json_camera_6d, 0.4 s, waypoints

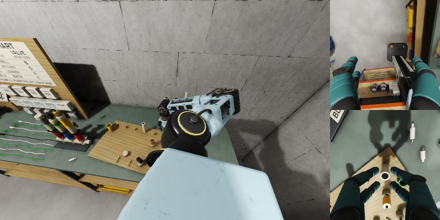R 0 144 772, 0 73 68, 61 54 -58, 23, tips 19 -20 131, 19 19 131, -19 19 131, -19 -19 131. L -301 378 -17, 0 73 68, 27 -65 71, 112, tips 19 66 131, 19 -66 131, -19 -66 131, -19 66 131. Base. Head -74 43. Camera 712, 0 -73 -68
{"right": {"position": [0.000, 0.144, 0.772], "rotation": [0.794, -0.414, 0.445, 0.608, 0.540, -0.582], "gripper": 0.023, "thumb": [0.019, -0.020, 0.131], "index": [0.019, 0.019, 0.131], "middle": [-0.019, 0.019, 0.131], "ring": [-0.019, -0.019, 0.131]}, "left": {"position": [-0.301, 0.378, -0.017], "rotation": [-0.964, -0.180, 0.196, 0.266, -0.655, 0.707], "gripper": 0.112, "thumb": [0.019, 0.066, 0.131], "index": [0.019, -0.066, 0.131], "middle": [-0.019, -0.066, 0.131], "ring": [-0.019, 0.066, 0.131]}, "base": [0.000, 0.000, 0.000], "head": [-1.300, 0.747]}

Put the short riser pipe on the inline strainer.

{"right": {"position": [0.000, 0.156, 0.783], "rotation": [0.794, -0.417, 0.443, 0.608, 0.541, -0.581], "gripper": 0.011, "thumb": [0.019, -0.014, 0.129], "index": [0.019, 0.010, 0.128], "middle": [-0.019, 0.009, 0.128], "ring": [-0.019, -0.010, 0.128]}, "left": {"position": [-0.301, 0.378, -0.016], "rotation": [-0.964, -0.179, 0.197, 0.266, -0.655, 0.707], "gripper": 0.112, "thumb": [0.019, 0.066, 0.131], "index": [0.019, -0.066, 0.131], "middle": [-0.019, -0.066, 0.131], "ring": [-0.019, 0.066, 0.131]}, "base": [0.000, 0.000, 0.000], "head": [-1.297, 0.747]}
